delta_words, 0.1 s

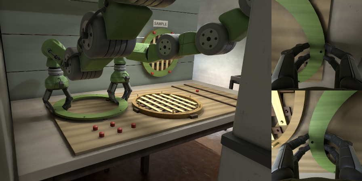R -74 317 1022, 0 100 0, -85 0 -52, 36, tips 19 -26 146, 18 26 146, -18 27 146, -18 -26 146. L -332 316 862, 0 100 0, -85 0 -53, 36, tips 19 25 146, 18 -26 146, -18 -26 146, -18 26 146. Base. Camera 350, 1 25 97, 100 -3 0

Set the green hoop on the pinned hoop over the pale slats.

R up 8 close 15t500523491i500468487m500467486r500532486 L left 1 up 8 tipaway 0 close 15t500478492i500532486m500532487r500469487 B500500500
